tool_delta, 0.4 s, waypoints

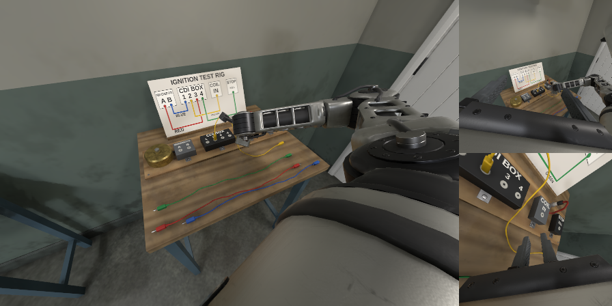R 76 386 498, 18 69 70, 28 -72 64, 22. L -224 -44 42, 21 18 96, 96 17 -24, 110. Base. Head -40 45. Camera 502, 0 71 71, 100 0 0

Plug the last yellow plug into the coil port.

R446520526505472451500 L500500500 B500500500 E500500
